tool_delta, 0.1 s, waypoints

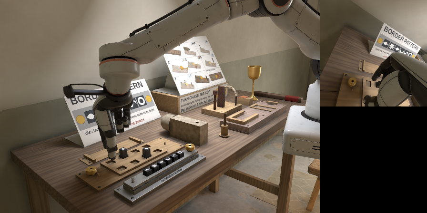R -157 330 702, 2 100 0, -37 0 93, 30, tips 22 31 176, 22 102 178, 9 62 105, -14 57 93, -30 55 85. Base. Camera 413, -1 29 96, 100 3 0

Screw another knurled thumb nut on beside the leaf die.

R519504500500502504501t500500500i500500500m500500499r500500500l500501499 B500500500
